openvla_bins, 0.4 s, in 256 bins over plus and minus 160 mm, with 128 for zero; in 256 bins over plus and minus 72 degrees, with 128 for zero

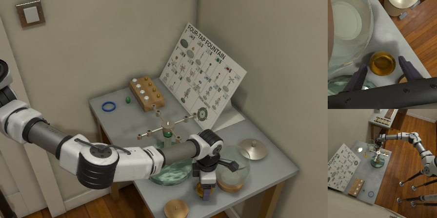R 137 266 1227, 1 74 67, 3 67 -74, 73. Base. Camera 1063, 0 -74 -67

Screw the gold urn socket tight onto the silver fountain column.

128 131 131 128 128 128 161 128 128 128
